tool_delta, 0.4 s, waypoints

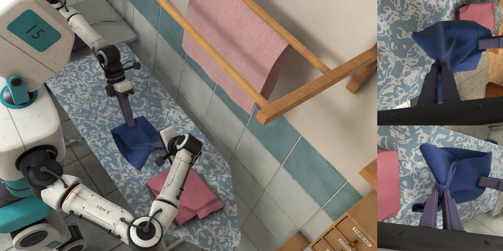R 60 1216 784, -34 82 47, -47 -58 67, 9. L -41 1217 884, 34 81 -48, 47 -58 -66, 8. Base. Camera 1361, 12 80 59, 99 -14 0

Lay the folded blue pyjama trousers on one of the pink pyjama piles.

R480378410500501496497 L516626588501503498499 B500500500
